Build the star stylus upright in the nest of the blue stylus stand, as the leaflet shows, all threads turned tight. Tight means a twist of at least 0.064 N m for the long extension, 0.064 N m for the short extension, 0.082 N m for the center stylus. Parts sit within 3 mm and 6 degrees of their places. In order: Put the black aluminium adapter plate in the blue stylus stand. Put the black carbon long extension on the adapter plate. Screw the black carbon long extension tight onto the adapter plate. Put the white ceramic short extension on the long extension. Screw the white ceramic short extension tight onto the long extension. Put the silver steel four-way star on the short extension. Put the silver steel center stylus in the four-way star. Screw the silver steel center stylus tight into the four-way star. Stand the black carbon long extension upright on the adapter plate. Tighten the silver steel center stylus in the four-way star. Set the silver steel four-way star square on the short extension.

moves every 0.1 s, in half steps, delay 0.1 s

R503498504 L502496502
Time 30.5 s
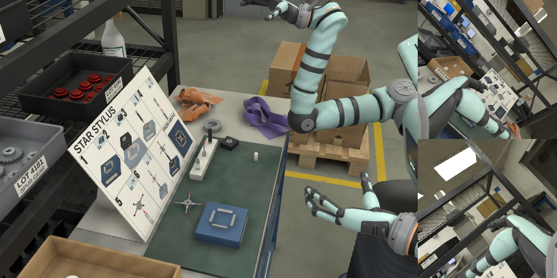C537 R527584506416495446447482583081t513490603i518589604m503590605e566663500 L551617378480498598596480519080t513510603i518411604m503411605e609682327

R505492503 L504492501
R508482501e507488483 L507482503e517480493
R510470500500500502500e516478471 L507472503500500502500e530464487
R512460502e522470474 L510462500e533454491
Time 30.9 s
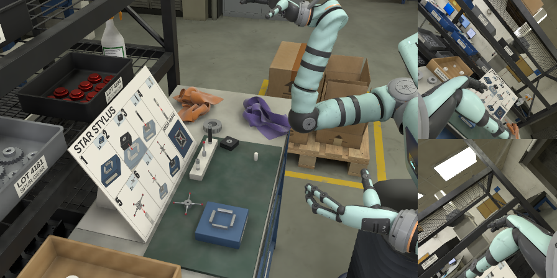C537 R528579506416494445447481583081t513490603i518589604m503590605e568659496 L552613378480498598596481519080t513510603i518411604m503411605e612678325

R509456503e525464480 L508456501e529446493
R505450503e525456482 L505448503e529436491
R503448504e524452484 L503446504e525434492
R501450504498500500500e522454488 L500450502e521438495
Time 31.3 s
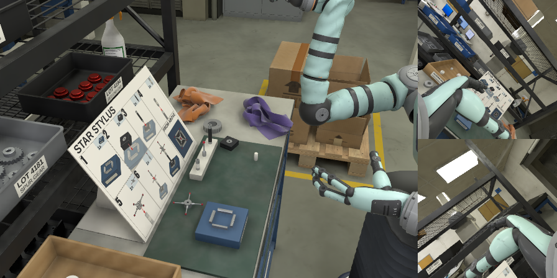C537 R529569506416494445447481583081t513490603i518589604m503590605e573648492 L553603378480498598596481519080t513510603i518411604m503411605e618664323

R500456502e521462493 L500456502e520446497
R502460502e519464495 L502458502e518450497
R503458504e519462493 L502456502e516448497
R503458504e519462495 L503458504e516450497
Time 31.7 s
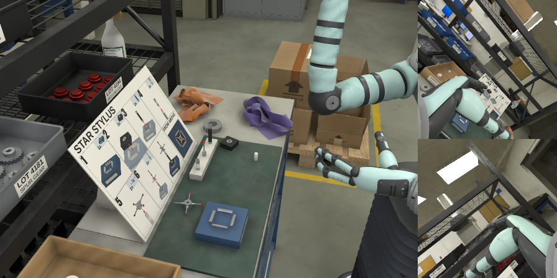C537 R529560506417493445447481583081t513490603i518589604m503590605e578638490 L553594378480498598596481519080t513510603i518411604m503411605e623652323

R502458502e519462495 L502458502e514450500
R503458504e519460495 L502456502e514448500
R501458504e517460495 L500456502e514446498
R500460502e515462496 L501460504e512450498
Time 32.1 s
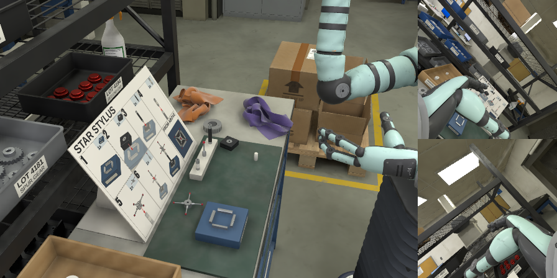C537 R529551506417493445447481583081t513490603i518589604m503590605e582629489 L553585378481498598596481519080t513510603i518411604m503411605e626640322

R500464502e515464496 L500462502e512456498
R500462502e515462496 L500460502e512454498
R501460504e514460496 L502458502e512450498
R503460504e514460496 L503460504e510452498
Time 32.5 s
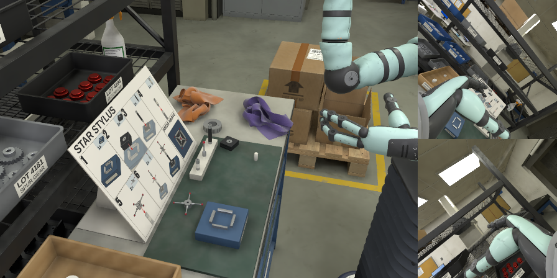C537 R528542506417494445447482583081t513490603i518589604m503590605e585620487 L552576378480498598596481519080t513510603i518411604m503411605e629629322

R503462504e514462496 L503460504e508454501
R501460504e514458496 L502458502e510450498
R500460502500500498500e513458494 L500460502e510450498
R500462502e513458494 L500460502e510450498
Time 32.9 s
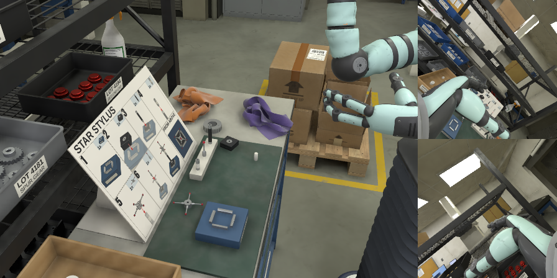C537 R528534506417494445447482583081t513490603i518589604m503590605e588611486 L552568378480498598596481519080t513510603i518411604m503411605e631619321

R501464504e513460492 L500462502e510450498
R501468504e513466490 L501468504e512454498
R500478502e513474490 L501478504e510464498
R500488502e509484491 L500486502e508476497
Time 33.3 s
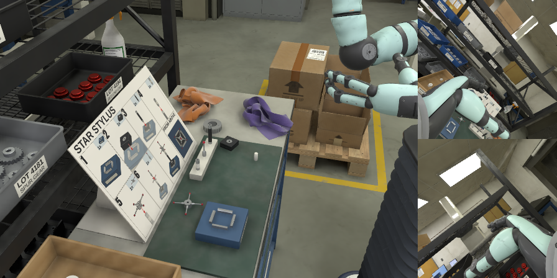C537 R527528506417494445447482583081t513490603i518589604m503590605e591603484 L551562378480498598596481519080t513510603i518411604m503411605e634609321

Re503494493 L502494502500500498500
hold
hold
L503494504
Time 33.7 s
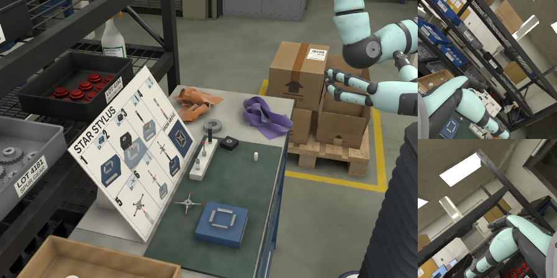C537 R527528505416494445447482583081t513490603i518589604m503590605e591602483 L551562378480498598596479519080t513510603i518411604m503411605e635608320

hold
B501502499
B505507496
B511516492
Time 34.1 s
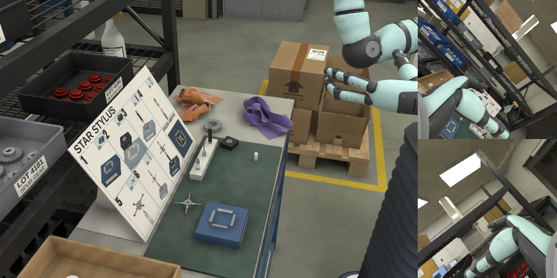C537 R527527506416494446448482583081t513490603i518589604m503590605e590602482 L551561378481499598596480519080t513510603i518411604m503411605e633607319

B516525488
B522533484
B527540481
B530545478
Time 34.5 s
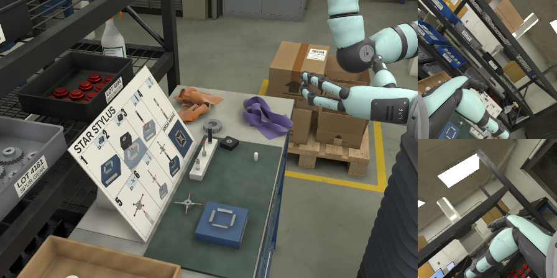C537 R519528499414494450451482585081t513490603i518589604m503590605e582602473 L537561370485498599597480514080t513510603i518411604m503411605e617608308

B534550475
B536553474
B536554473
B537554473
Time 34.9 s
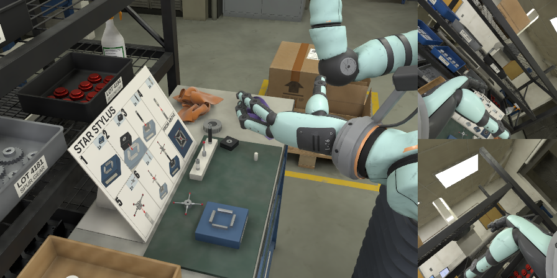C537 R506528488410494457458482589081t513490603i518589604m503590605e567602457 L514562358493498600598480506080t513510603i518411604m503411605e589607290

R506496505 B536552474
B533549476
B530545478
B527539481
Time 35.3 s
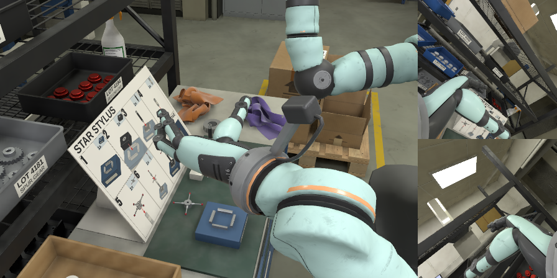C537 R493528479407495464465482592081t513490603i518589604m503590605e552602444 L491562349501498600598479499080t513510603i518411604m503411605e561607276

B522532484
B516524488
B510516493
R512496508500500500500 B504507497
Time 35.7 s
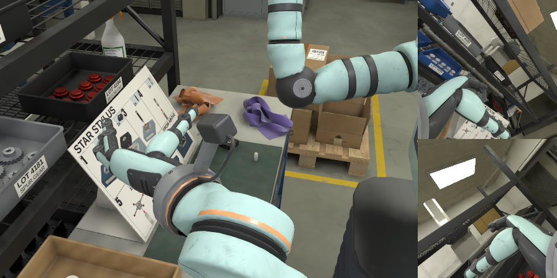C537 R486528474406495467469482593081t513490603i518589604m503590605e544602438 L479562345505498600598479495080t513510603i518411604m503411605e547607269

hold
hold
hold
hold
